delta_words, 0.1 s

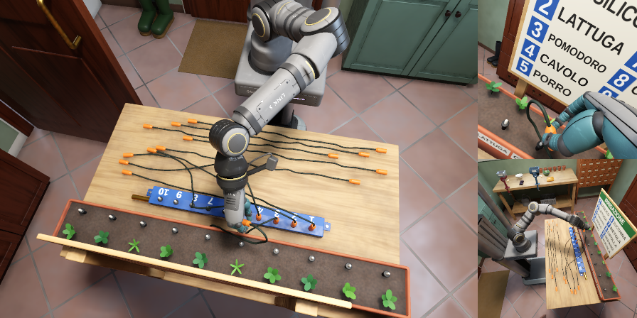R -12 683 152, 26 96 -10, -30 -2 -96, 2, tips 15 30 104, 13 51 105, 5 38 53. Base. Camera 892, -4 91 42, 100 4 0

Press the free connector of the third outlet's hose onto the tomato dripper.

R right 65 near 21 tipnear 2 tipright 7 close 2t500518493i503482493m500500500 B500500500
